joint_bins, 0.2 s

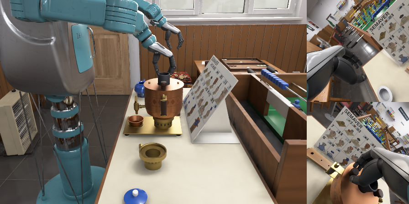R joints 90 17 -101 107 44 -83 98, 474 -17 236, 0 -1 -100, 100 -1 0, 24, tips 15 26 124, 24 66 125, 7 65 126. L joints 112 67 -121 110 53 -46 61, 534 336 284, 8 0 -100, -100 1 -8, 28, tips 16 -25 124, 24 -68 125, 6 -68 126. Torso joints 344. Base. Camera 471 -1015 529, -4 92 -40, 100 4 -1

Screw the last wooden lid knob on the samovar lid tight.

136 151 120 131 139 196 49 76 128 128 128 128 129 128 128 129 128 128 128 128 128 128 128 128 73 128 128 128 128 128 128 128 128 128 128 128 128 128
